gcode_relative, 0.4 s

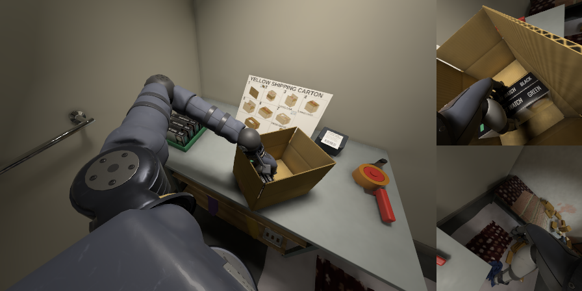R 597 -378 1060, -6 14 -99, 40 -90 -15, 90, tips 15 -6 124, 21 99 125, 4 99 125, -13 99 122, -28 100 105. L 435 168 861, -16 -1 -99, -88 46 14, 56, tips 16 -13 125, 21 -84 126, 4 -84 124, -12 -83 121, -27 -85 109. Base. Head 48 48. Camera 102 59 1388, 45 50 -74, 74 -67 0

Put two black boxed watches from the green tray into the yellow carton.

T2 G91 G1 X0.1 Y-0.1 Z-1.2 A0.0 B0.0 C0.5 S67.6
T2 M100 (thumb) -0.1 9.1 0.1
T2 M100 (index) 0.0 -7.9 0.0
T2 M100 (middle) -0.1 -6.8 0.1
T2 M100 (ring) 0.0 -6.0 0.0
T2 M100 (little) 0.0 -4.5 0.0
